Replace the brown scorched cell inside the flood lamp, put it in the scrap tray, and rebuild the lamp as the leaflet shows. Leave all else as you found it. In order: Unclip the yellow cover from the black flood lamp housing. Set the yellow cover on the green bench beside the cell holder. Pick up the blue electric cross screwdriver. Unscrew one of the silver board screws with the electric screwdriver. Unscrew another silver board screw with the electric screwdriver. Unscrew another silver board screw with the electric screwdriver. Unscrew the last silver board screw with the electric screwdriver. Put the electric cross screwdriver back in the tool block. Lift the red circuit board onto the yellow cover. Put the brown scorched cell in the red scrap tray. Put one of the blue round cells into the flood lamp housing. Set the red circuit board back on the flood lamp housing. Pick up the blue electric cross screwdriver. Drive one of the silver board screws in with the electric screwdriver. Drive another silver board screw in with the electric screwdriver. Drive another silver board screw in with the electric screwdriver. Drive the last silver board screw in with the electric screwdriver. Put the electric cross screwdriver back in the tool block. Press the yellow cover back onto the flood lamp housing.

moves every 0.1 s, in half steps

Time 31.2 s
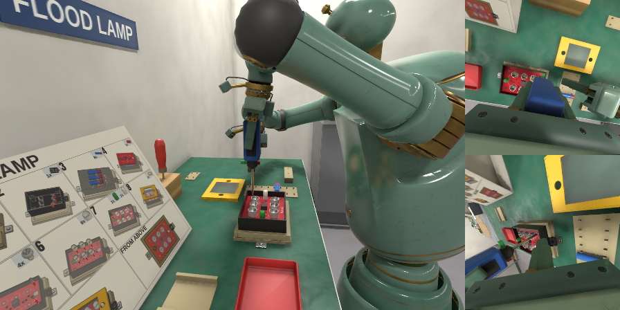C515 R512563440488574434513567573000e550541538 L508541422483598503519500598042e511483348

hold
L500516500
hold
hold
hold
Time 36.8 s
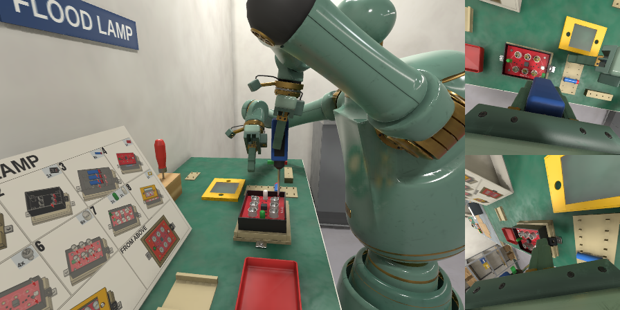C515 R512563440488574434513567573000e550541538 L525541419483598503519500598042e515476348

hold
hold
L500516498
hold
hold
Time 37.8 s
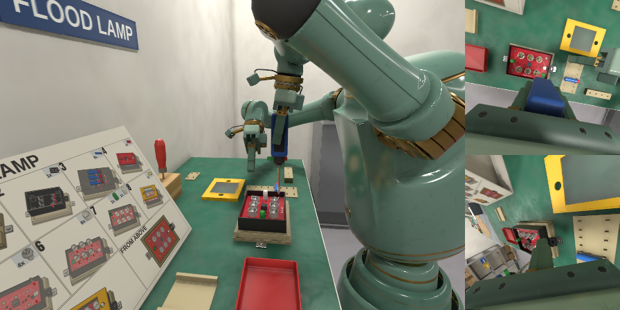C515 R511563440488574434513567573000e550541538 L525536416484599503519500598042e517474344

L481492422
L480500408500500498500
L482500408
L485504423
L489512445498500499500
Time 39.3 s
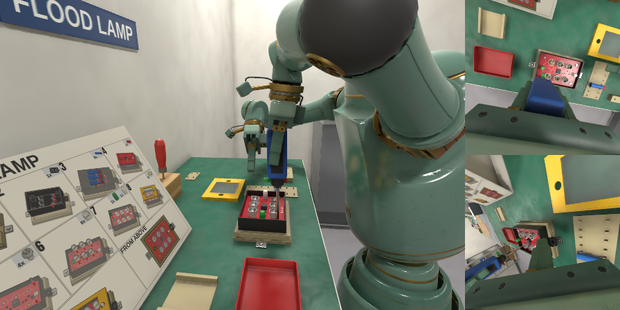C515 R512563440488574434513567573000e550541538 L519542389485599502518501598042e525486316

L502522500
L500518500
L500514500
hold
L501514498502500500500
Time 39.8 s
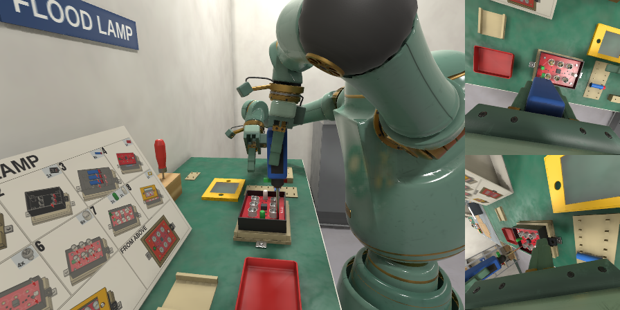C515 R512564440488574434513567573000e550541538 L519542390485599502518501598042e525486316

hold
L500514500
hold
hold
hold
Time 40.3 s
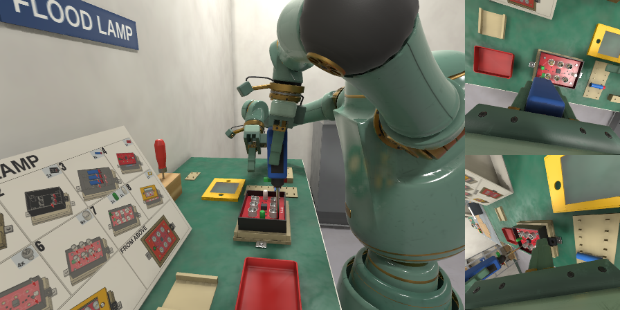C515 R512564440488574434513567573000e550541538 L519542390485599502519501598042e525486316

L500514500
hold
hold
hold
hold
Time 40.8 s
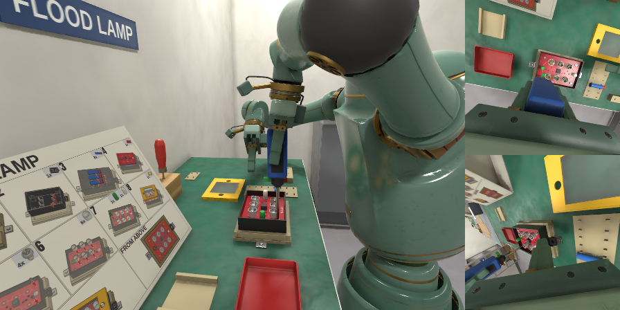C515 R512563440488574434513567573000e550541538 L519541390485599502519501598042e525486316

hold
L500514500
hold
hold
hold
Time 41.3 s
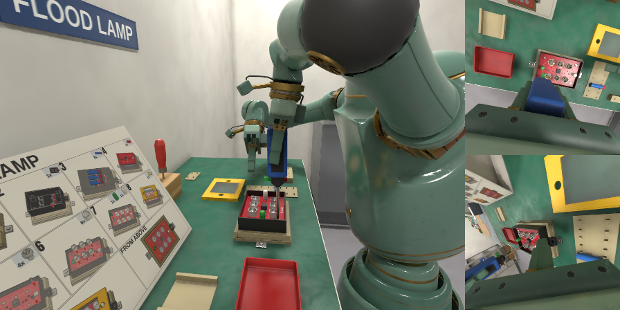C515 R512563440488574434513567573000e550541538 L519541390485599502518501598042e525486316

hold
hold
L500514498
hold
hold
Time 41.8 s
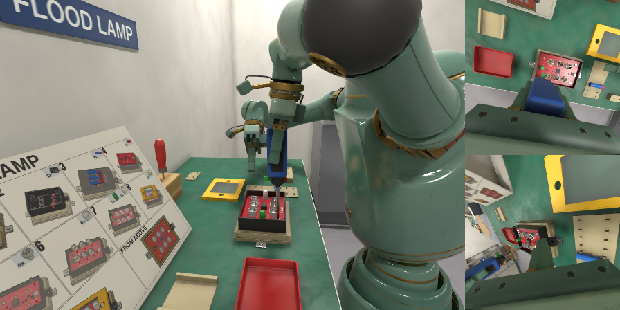C515 R512563440488574434513567573000e550541538 L519541389486599503519500598042e525486315

L502516500
hold
hold
hold
L500514500
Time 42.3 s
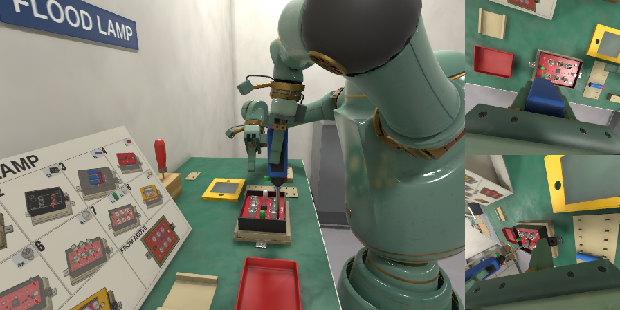C515 R512563440488574434513567573000e550541538 L519541390485599502518500598042e525486315

hold
hold
L500496498
L500480498
L490462502
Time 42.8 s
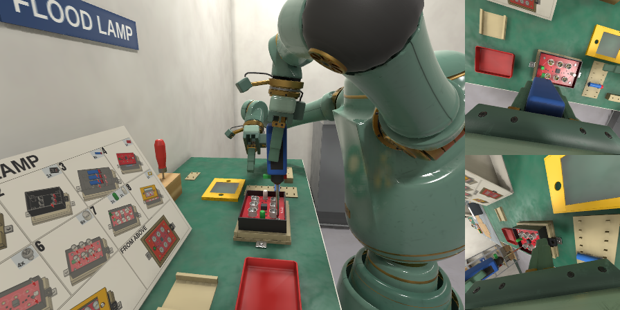C515 R511564440488574434513567573000e550541538 L519540389486599503518500598042e526486315

L479456505
L451470510500500502500
L427490512501500504500
L431510511
L451520510501500504500
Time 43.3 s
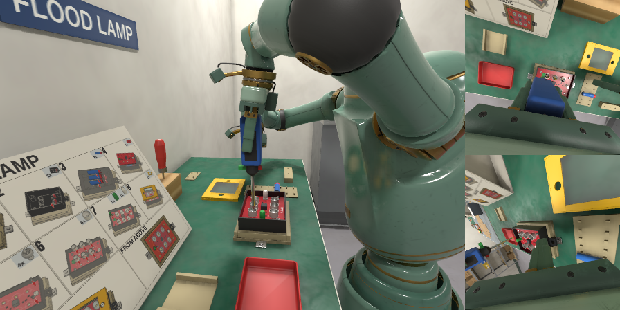C515 R511564440488574434513567573000e550541538 L505535392485599503518500598042e524486318

L477526506
L494526501
L500516498
hold
hold
hold
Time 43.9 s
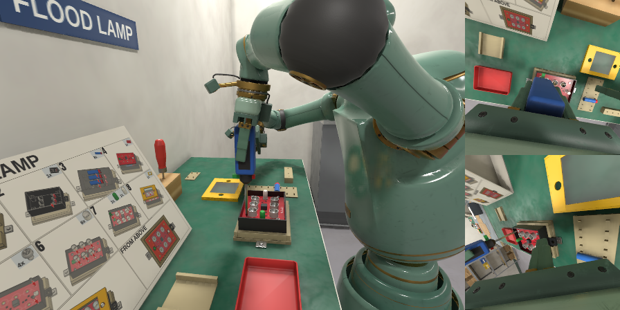C515 R511564440488574434513567573000e550541538 L502540392484599503518500598042e521489318

L502504501
L504512501
L504516501
L502518500
L502520500
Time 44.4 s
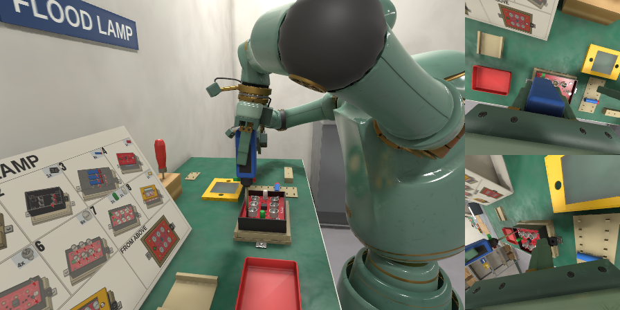C515 R512563440488574434513567573000e550541538 L502542392483598503519500598042e521490319

hold
hold
L500518500
L500516500
hold
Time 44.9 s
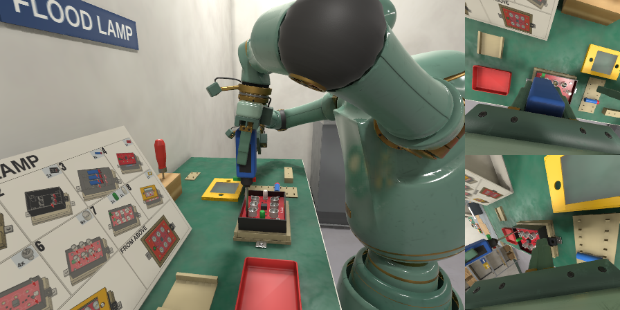C515 R512564440488574434513567573000e550541538 L502542392483598503519500598042e521490319

hold
L502516500
hold
hold
L500516500
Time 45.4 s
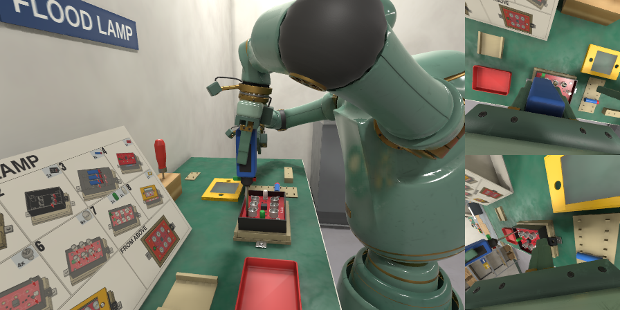C515 R512563440488574434513567573000e550541538 L502542392483598503519501598042e521490319

hold
hold
hold
hold
hold
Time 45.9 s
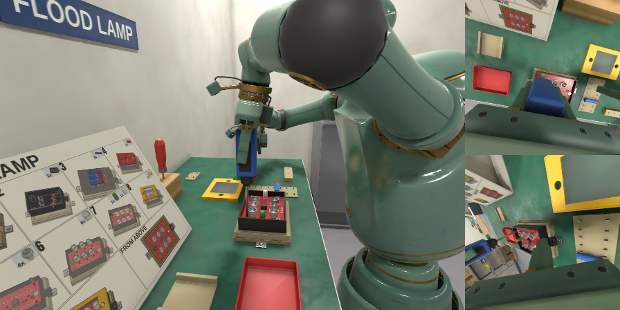C515 R512563440488574434513567573000e550541538 L502542392483598503519501598042e521489319

L500516498
hold
hold
hold
hold
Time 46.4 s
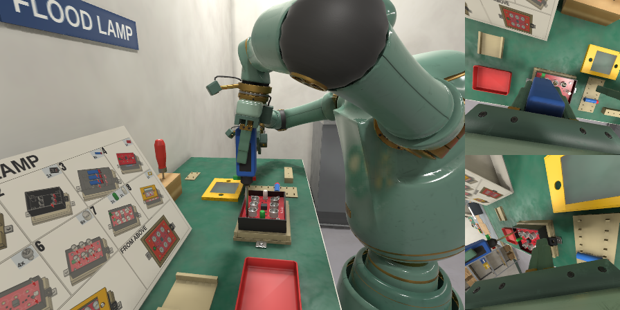C515 R512563440488574434513567573000e550541538 L502541392483598503519500598042e521490318

hold
L502516500
hold
L500518500
hold
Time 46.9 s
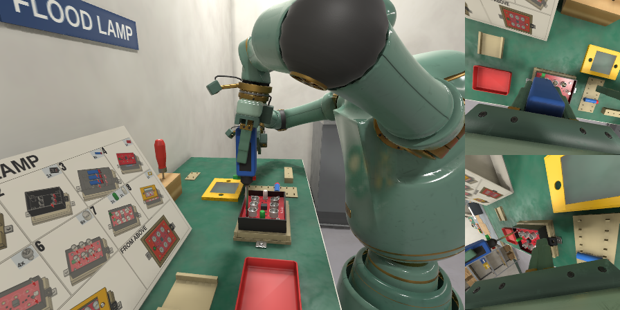C515 R512563440488574434513567573000e550541538 L502541392483598503518500598042e521489319

hold
hold
hold
hold
hold
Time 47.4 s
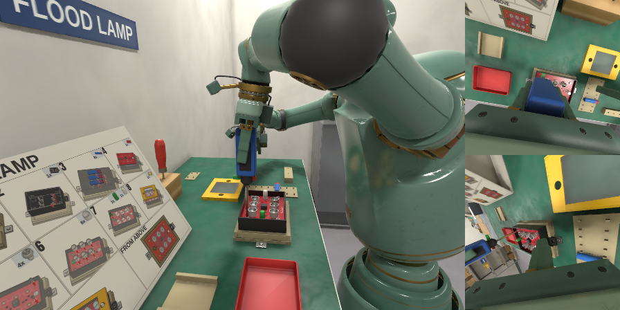C515 R512563440488574434513567573000e550541538 L502541392483598503519500598042e521489319

hold
L502500500
R500500498502498500530 L502480500
R502498489506498499500 L498454500
R507498478512500499500 L495436503
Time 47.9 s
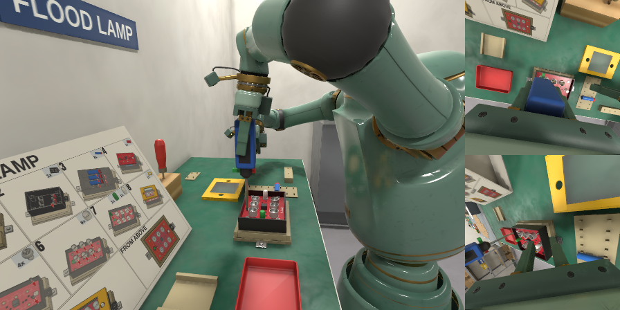C515 R512563438489576436513565575030e549541537 L502535393484599503518500598042e522487319

R509502461522500497500 L475452514499500502500
R510504446532500494500 L449476527
R510504438537500493500 L423494537500500502500
R513502435538500495500 L408498545503500503500
R513500437538500495500 L401500549503500505500
